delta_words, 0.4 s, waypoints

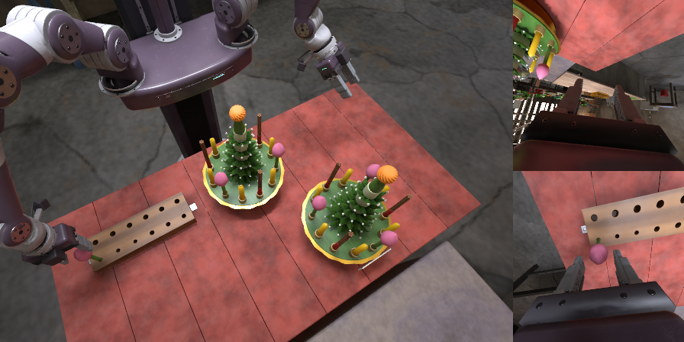R -480 717 136, 0 100 0, 87 0 50, 54. L 278 592 598, 65 68 -34, 48 -1 88, 56. Base. Camera 1662, 0 89 47, 100 0 0

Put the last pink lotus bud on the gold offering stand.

R down 32 away 1 tipaway 0 L right 0 B500500500
